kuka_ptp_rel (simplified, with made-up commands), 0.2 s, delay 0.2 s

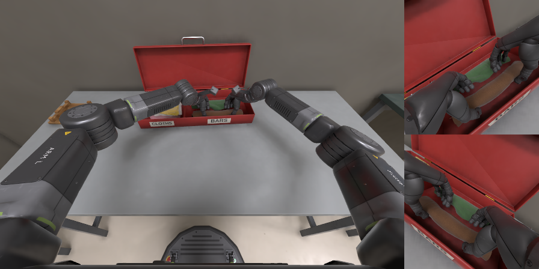R joints 69 28 -67 62 71 -49 19, 658 -135 894, -5 28 -96, 97 25 2, 48, tips 15 15 124, 21 78 125, 4 79 125, -13 84 121, -28 81 109. L joints 79 12 -90 60 60 -44 57, 650 -21 894, -1 -28 -96, -99 12 -2, 48, tips 15 -15 124, 21 -79 125, 4 -79 125, -13 -85 122, -28 -81 110. Torso joints 311. Base. Head 0 49. Camera 86 -1 1398, 64 0 -77, 0 -100 0

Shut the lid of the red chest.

R: PTP_REL {A1 1.74, A2 1.90, A3 -0.09, A4 4.04, A5 -0.89, A6 -1.05, A7 2.71}
R: GRIP(49.6)
R: SET_ring({ring_x 0.0, ring_y -0.9, ring_z 0.0})
L: PTP_REL {A1 1.96, A2 1.49, A3 0.72, A4 3.94, A5 -1.68, A6 -2.00, A7 2.35}
L: GRIP(49.7)
SET_torso({t1 -0.9})
